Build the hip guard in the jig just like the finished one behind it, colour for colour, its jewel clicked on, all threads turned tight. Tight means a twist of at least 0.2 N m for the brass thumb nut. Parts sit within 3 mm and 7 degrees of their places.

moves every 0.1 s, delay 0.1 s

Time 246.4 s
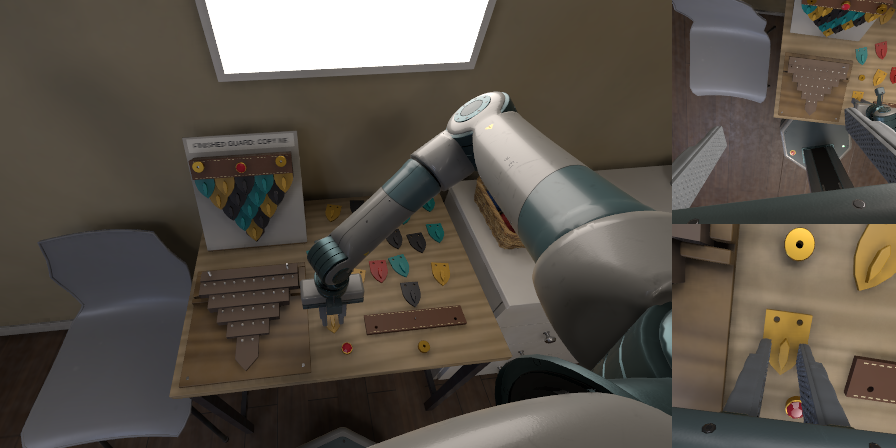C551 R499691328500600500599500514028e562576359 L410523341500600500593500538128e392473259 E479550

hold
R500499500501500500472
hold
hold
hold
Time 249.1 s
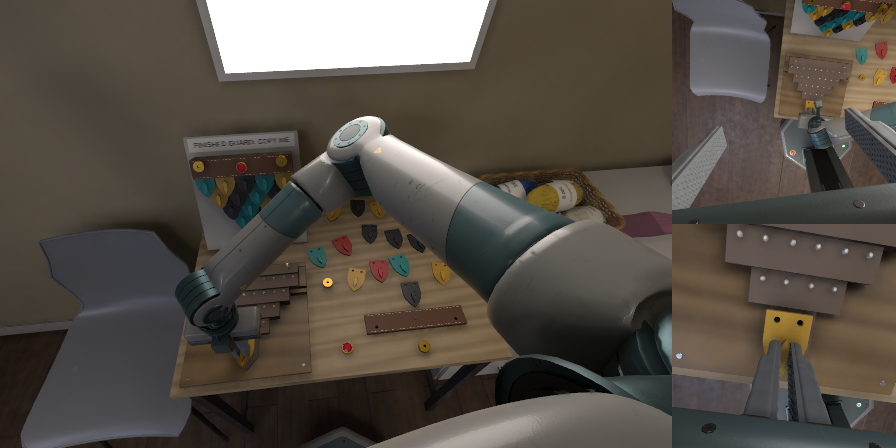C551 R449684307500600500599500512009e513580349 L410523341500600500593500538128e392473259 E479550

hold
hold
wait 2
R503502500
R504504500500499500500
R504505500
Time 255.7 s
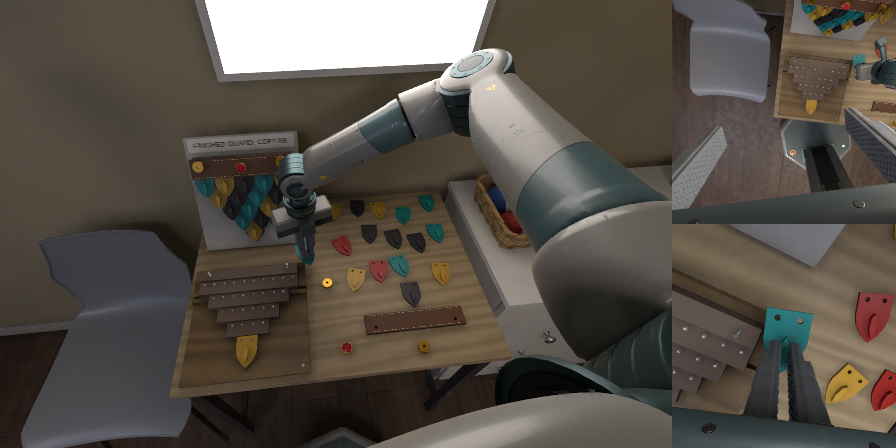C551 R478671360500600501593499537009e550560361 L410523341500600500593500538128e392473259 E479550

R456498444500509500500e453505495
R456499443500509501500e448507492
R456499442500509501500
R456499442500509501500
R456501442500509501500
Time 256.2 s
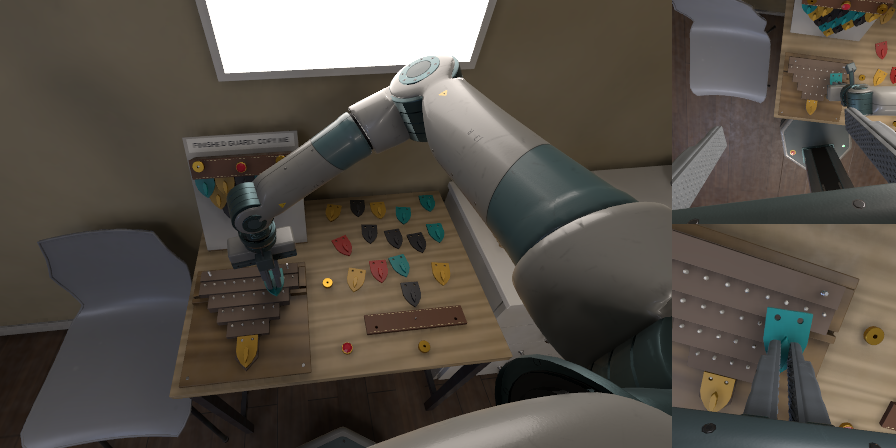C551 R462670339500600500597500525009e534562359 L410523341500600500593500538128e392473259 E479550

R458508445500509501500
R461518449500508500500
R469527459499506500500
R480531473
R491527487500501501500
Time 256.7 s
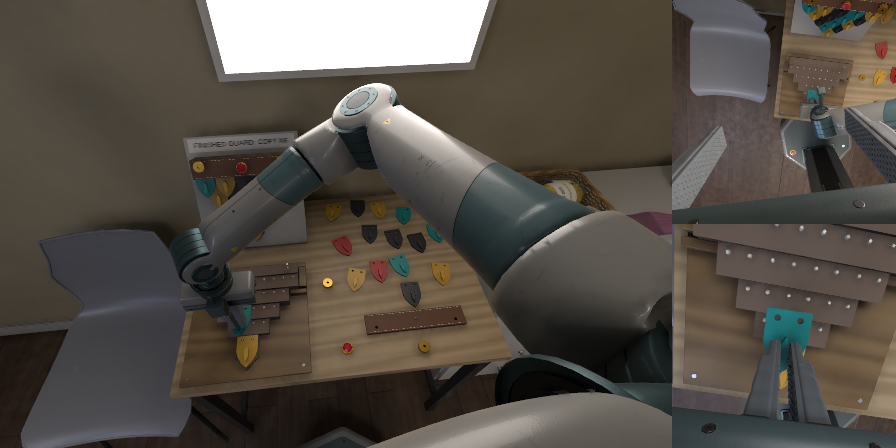C551 R445675318501600500599499514009e513570351 L410523341500600500593500538128e392473259 E479550

hold
R500506498
hold
hold
hold
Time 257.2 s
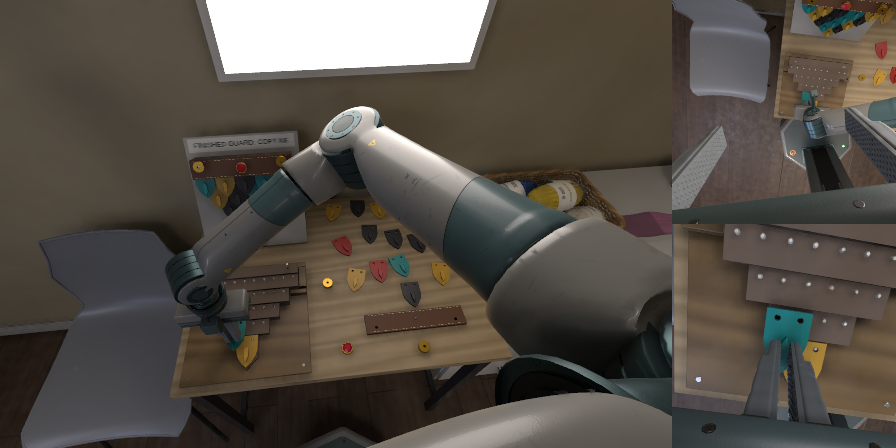C551 R442682314500600500599500513009e510576348 L410523341500600500593500538128e392473259 E479550

hold
hold
R502499500
hold
R502499500
hold
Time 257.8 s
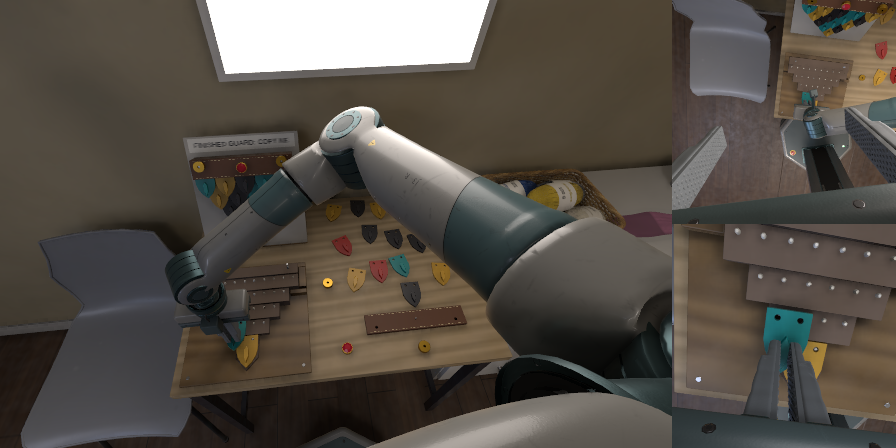C551 R443682314500600500599500513009e510576348 L410523341500600500593500538128e392473259 E479550

hold
R502500500
R502501500
R502503500
R502504500
R501505500
R501506499
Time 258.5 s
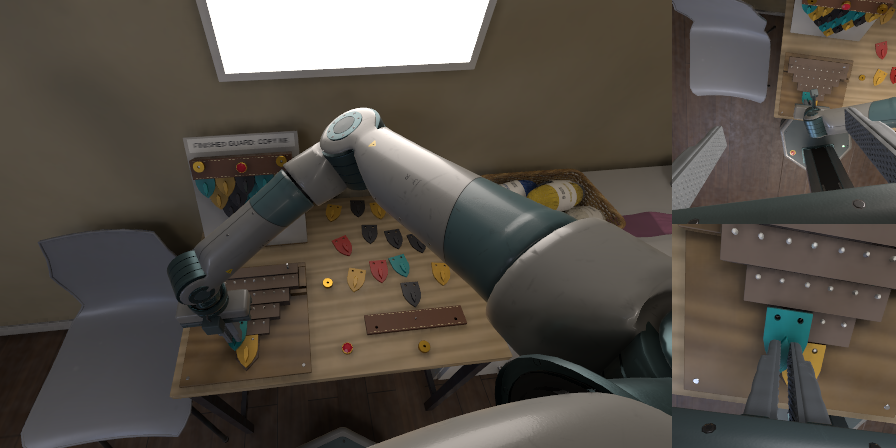C551 R443683315500600500599500513009e510577348 L410523341500600500593500538128e392473259 E479550

hold
R501502499
hold
hold
R501500499500501500519
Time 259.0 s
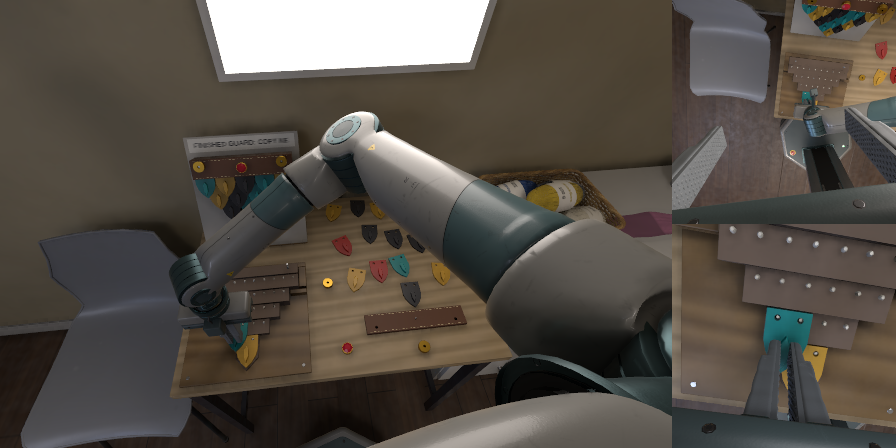C551 R443685315500600500599500513009e510578348 L410523341500600500593500538128e392473259 E479550

hold
hold
hold
R502497500
R506489501
R513482503
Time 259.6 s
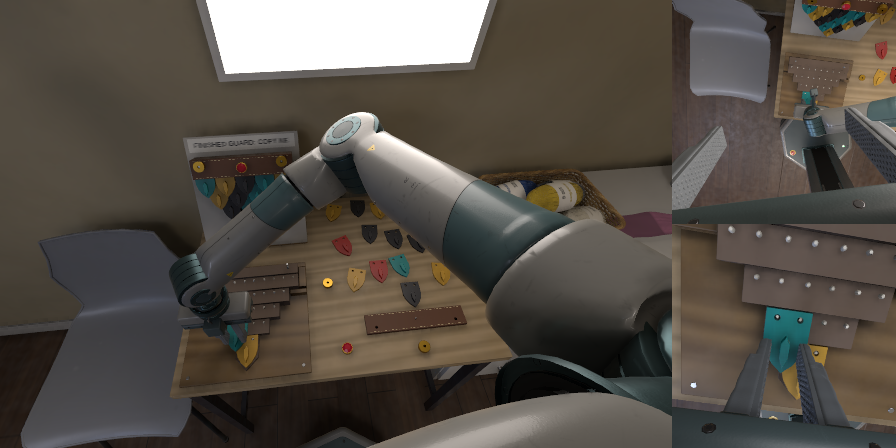C551 R443685315500600500599500512028e510578348 L410523341500600500593500538128e392473259 E479550

R531482508e524482515
R549487513
R563493516
R568497518
R570500518
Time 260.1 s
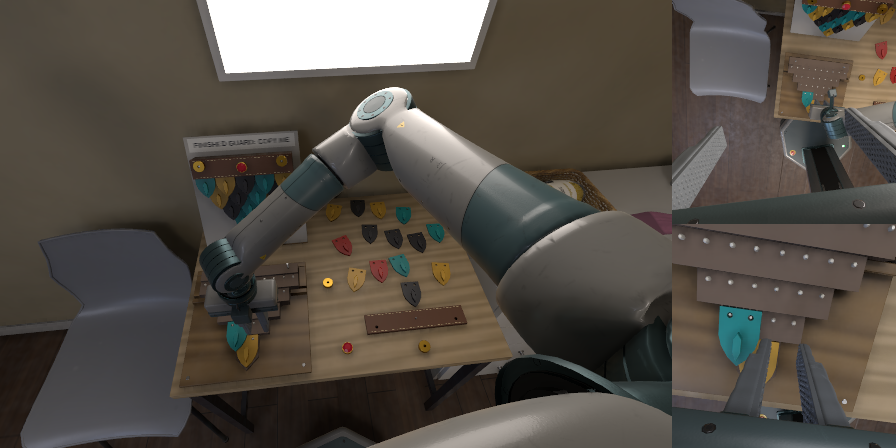C551 R459679319500600500599500512028e522572354 L410523341500600500593500538128e392473259 E479550

R569501518
R569501518e564489511
R569501518
R569500517500501499500
R569501517e572499498
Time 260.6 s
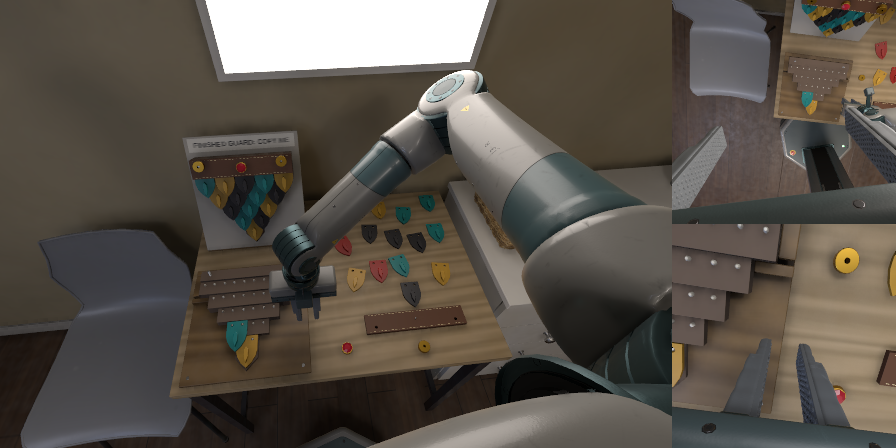C551 R487680328499600500599501512028e548568360 L410523341500600500593500538128e392473259 E479550

R569501517e580503493
R570501518e580502488
R570501518e583505481
R569501518
R568501517e577501472
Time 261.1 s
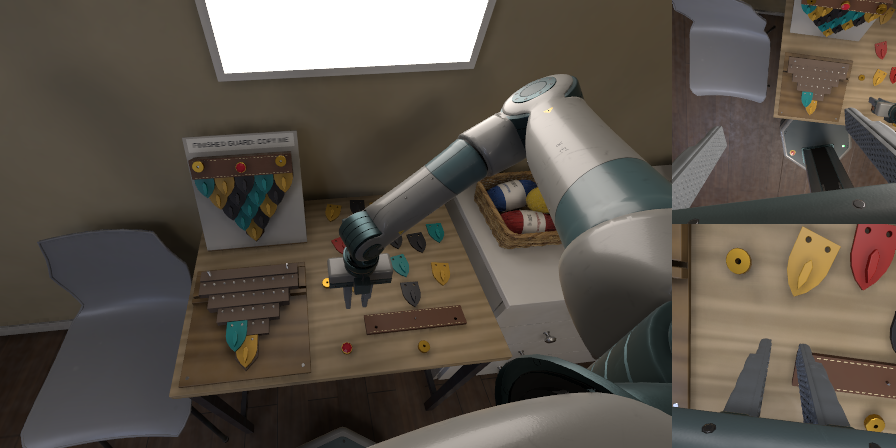C551 R515680336500600500599500511028e581568358 L410523341500600500593500538128e392473259 E479550

R568501517e573499468
R568503517500501500500e568496466
R565506517
R552511514
R537515509
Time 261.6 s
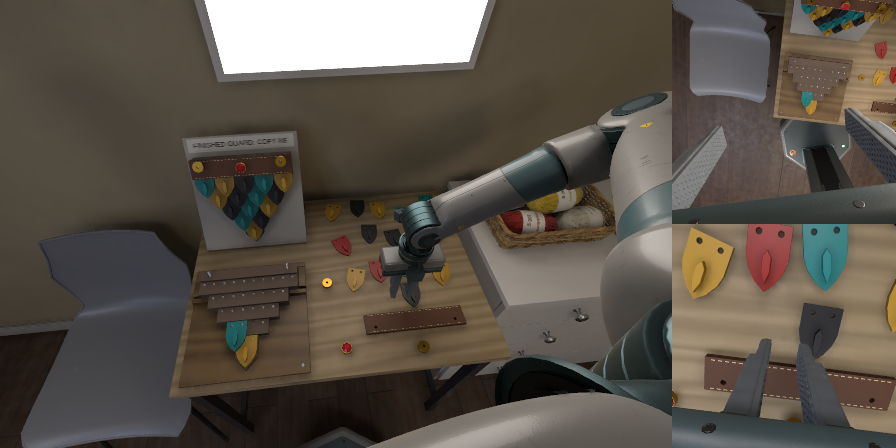C551 R543682344499600500599501511028e611567345 L410523341500600500593500538128e391473259 E479550

R520512505e511505491
Re504505496
R502501500
hold
hold
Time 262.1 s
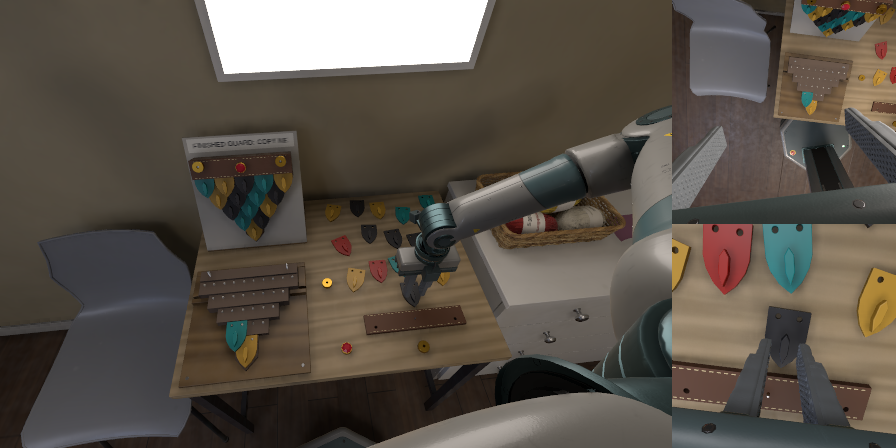C551 R550686346500600500599500510028e618568340 L410523342500600500593500538128e391473259 E479550

hold
hold
R498499499
R497499498
hold
hold
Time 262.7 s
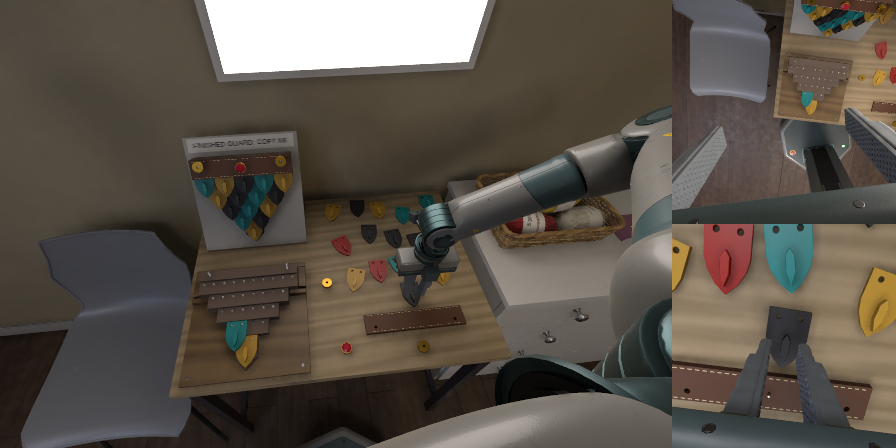C551 R550686346500600500599500510028e618568340 L410523342500600500593500538128e391473259 E479550

hold
hold
R501506499
R502511500500501500500
R502512499
R501507499
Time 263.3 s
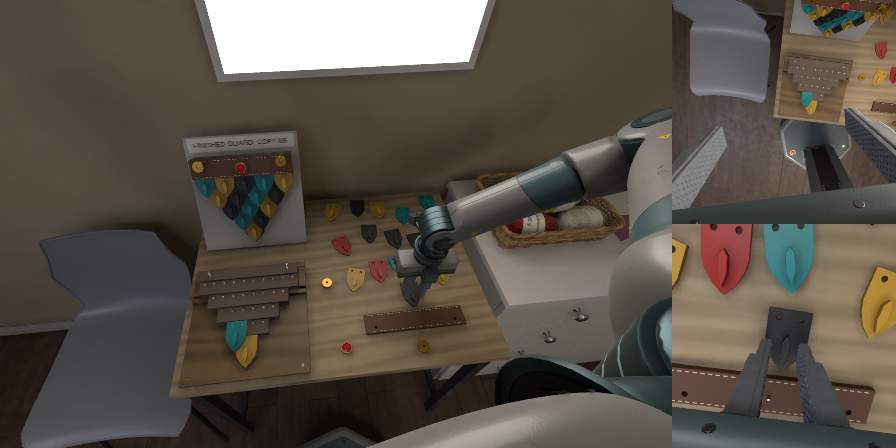C551 R550689346500600500599500510028e618569340 L410523342500600500593500538128e391473260 E479550

R500503499
hold
hold
R500499499500500499472
hold
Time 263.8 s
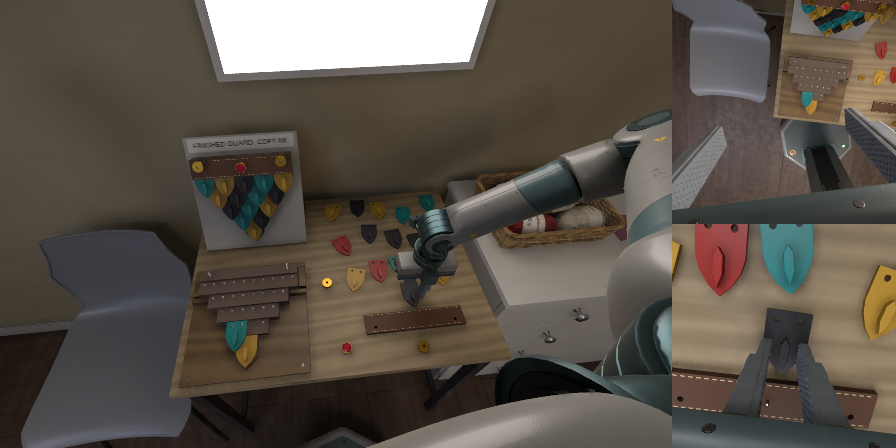C551 R550690346500600500600500510028e617570340 L410523342500600500593500538128e391473260 E479550

hold
hold
R499497499
R496488498
R490478496
R473473491
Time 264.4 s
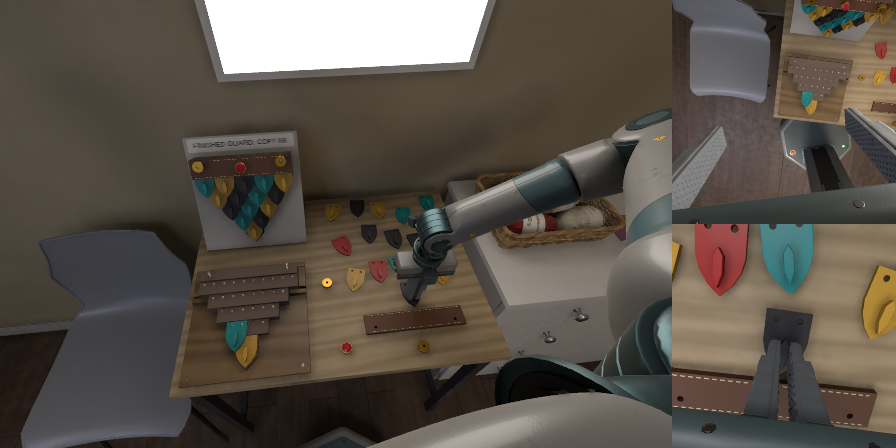C551 R550689346500600500600500510009e617570341 L410523342500600500593500538128e391473259 E479550

R454476485
R440483481500499500500e454507528
R433490479e442511531
R431494479e435515529
R431496478e433516526
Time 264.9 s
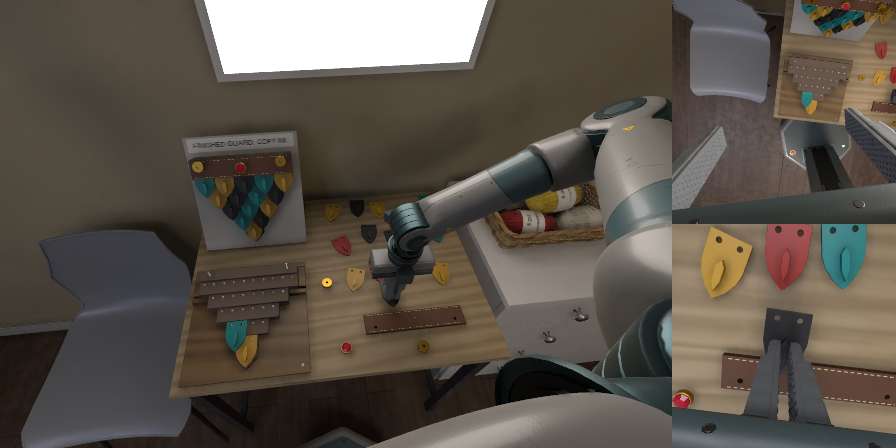C551 R533681340500600500599500510009e605571348 L410523342500600500593500538128e391473260 E479550

R431497478500499501500e431515522
R431497478
R431496478
R431496478
R431497478
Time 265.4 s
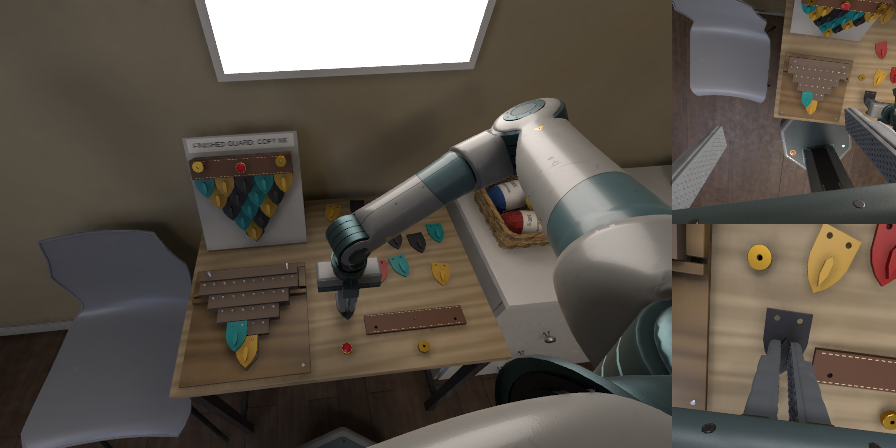C551 R504680332500600500599500511009e576577357 L410523341500600500593500538128e392473259 E479550

R431497478
R431497478501499501500
R431497478e428508494
R432498479
R435500480500499500500
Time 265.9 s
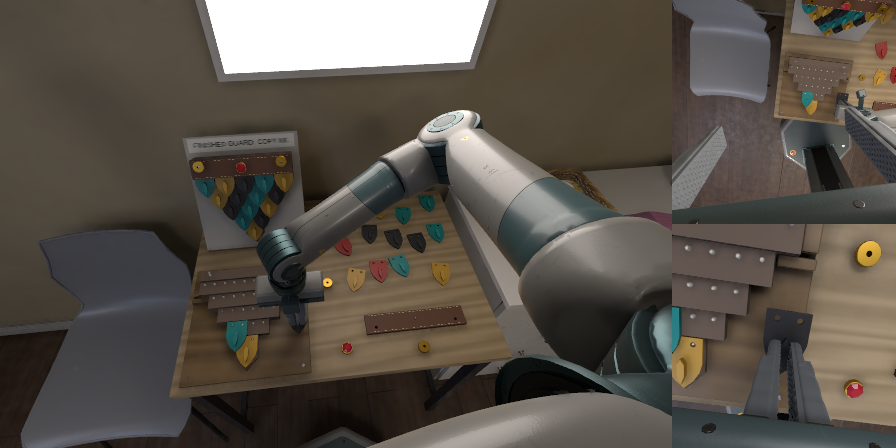C551 R476679323500600500599500512009e547582357 L410523341500600500593500538128e392473259 E479550

R447506483
R463510487
R480510493
hold
hold
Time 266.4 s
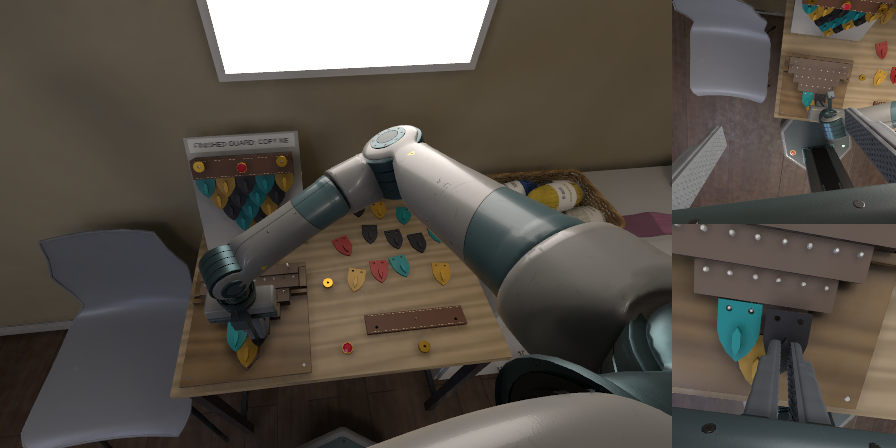C551 R456682316501600500599499512009e527586352 L410523341500600500593500538128e392473259 E479550

R501499499500500501500
R501499499
hold
R501500499
R502501499
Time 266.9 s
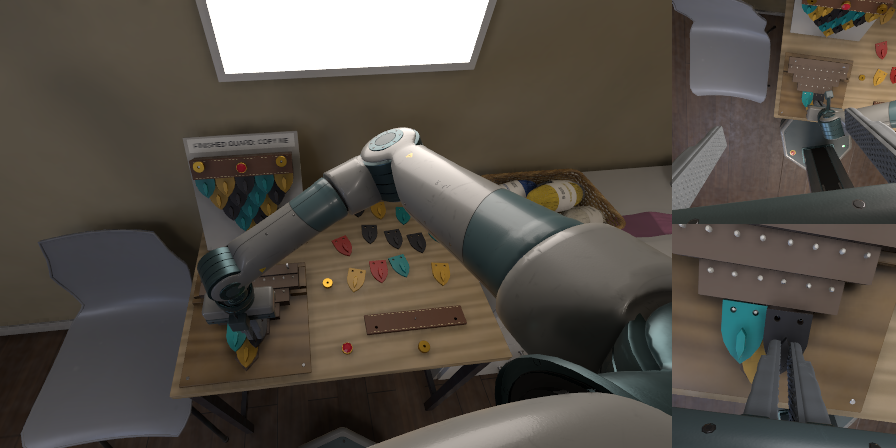C551 R455682316500600500599500512009e526587352 L410523341500600500593500538128e392473259 E479550

R502502500
R502503500
R502504499
R501506499
R501506499
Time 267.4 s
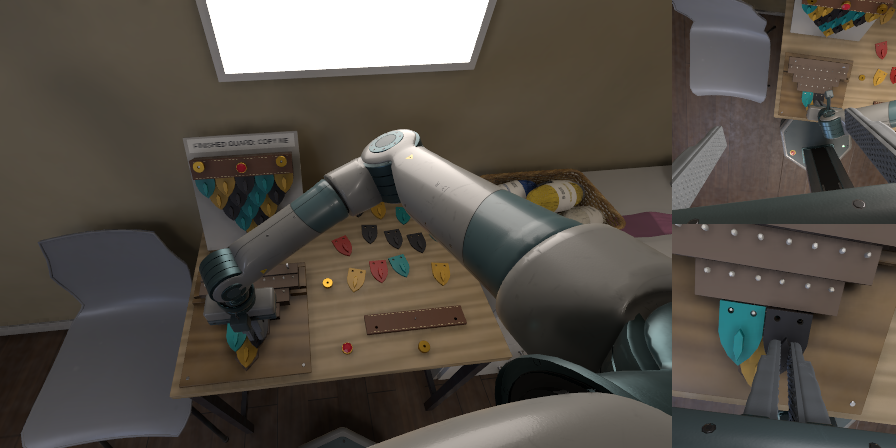C551 R455684316500600500599500512009e526587351 L410523341500600500593500538128e392473259 E479550

hold
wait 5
R502500500
hold
hold
hold
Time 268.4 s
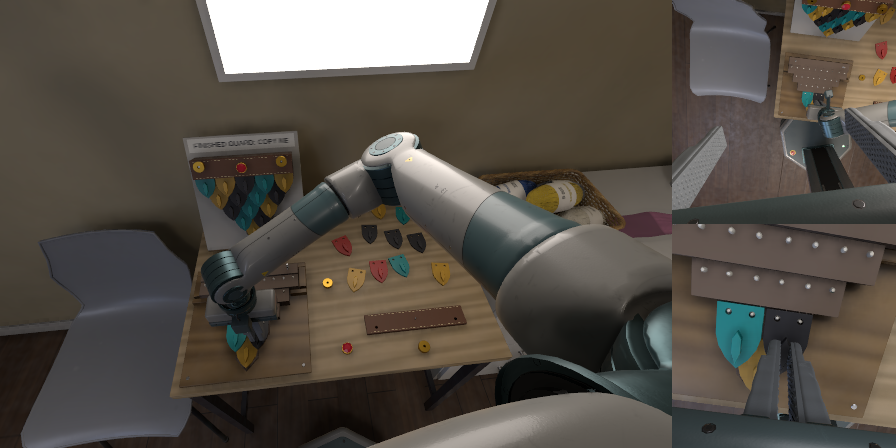C551 R455685316500600500599500512009e527588351 L410523341500600500593500538128e392473259 E479550

R501500500500500500519
hold
hold
hold
R501497499
R503488501
